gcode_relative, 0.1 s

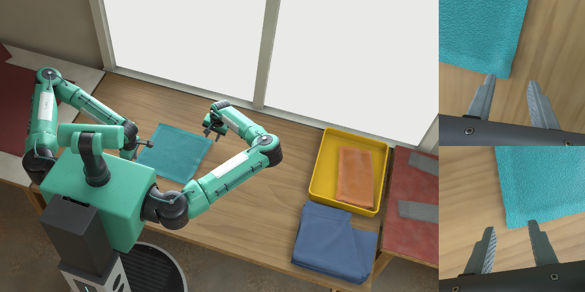R 635 -192 56, 0 17 -98, 5 98 17, 39. L 386 87 55, 0 0 -100, -100 -5 0, 38. Base. Camera -609 -608 1780, 56 17 -81, 33 -94 3

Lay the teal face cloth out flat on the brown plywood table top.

T1 G91 G1 X4.0 Y-1.8 Z7.5 A-2.3 B-0.2 C0.0 S38.7
T2 G91 G1 X-2.9 Y1.7 Z8.1 A-0.1 B0.0 C3.7 S38.2
